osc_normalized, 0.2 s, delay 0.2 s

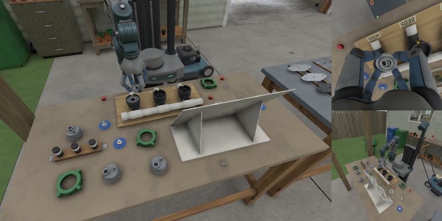R 344 -140 127, 0 -1 -100, 92 38 0, 52, tips 0 -37 157, 36 0 157, 0 35 157, -35 0 157. Base. Camera 1035 -173 647, -67 18 -72, 27 96 -1

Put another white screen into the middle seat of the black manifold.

[0.056, 0.229, 0.006, 0.000, 0.000, 0.000, 0.53, 0.000, 0.000, 0.000, 0.000, 0.000, 0.000, 0.000, 0.000, 0.000, 0.000, 0.000, 0.000, 0.000, 0.000, 0.000]
